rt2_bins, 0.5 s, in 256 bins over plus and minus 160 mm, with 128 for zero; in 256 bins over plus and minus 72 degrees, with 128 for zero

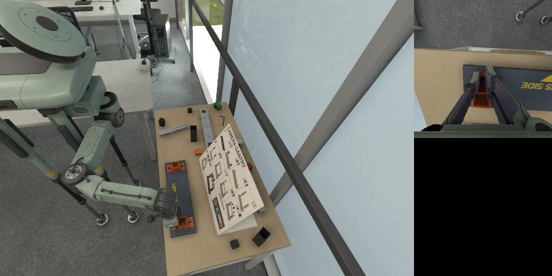R 509 -509 40, 0 -1 -100, -13 99 -1, 11. Base. Camera 587 -794 939, 12 64 -76, 99 -14 4

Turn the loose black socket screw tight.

0 129 126 128 128 128 172 255 128 128 128
